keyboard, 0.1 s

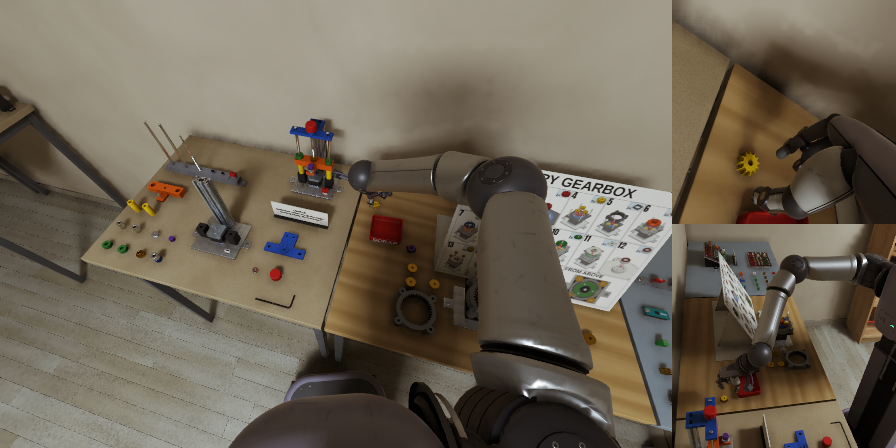R 119 613 494, 0 100 0, 69 0 72, 22, tips 12 15 105, 13 63 106, 5 37 62, -8 34 55. Base. Camera 669, 0 83 55, 100 0 0

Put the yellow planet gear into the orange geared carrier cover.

> f1 w1
